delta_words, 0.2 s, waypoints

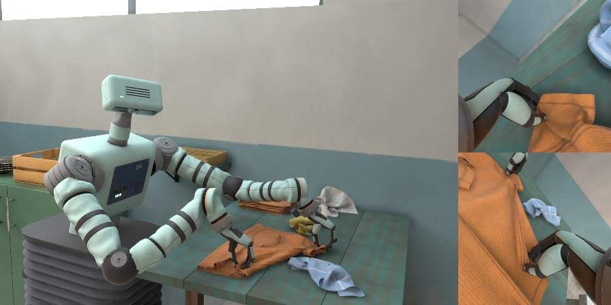R 47 508 1138, 0 100 0, 96 0 -30, 11, tips 13 27 104, 18 50 106, 3 50 105. L 315 510 1294, -1 100 -1, -99 0 15, 15, tips 12 -23 105, 18 -53 105, 3 -50 105. Base. Camera 1324, 0 16 99, 100 -3 0

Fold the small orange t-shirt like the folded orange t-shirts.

R left 2 down 2 away 1 tipaway 0 close 9t500504500i500493499m500495500 L down 4 away 1 tipaway 0 close 9t500495499i500505500m500505500 B500500500
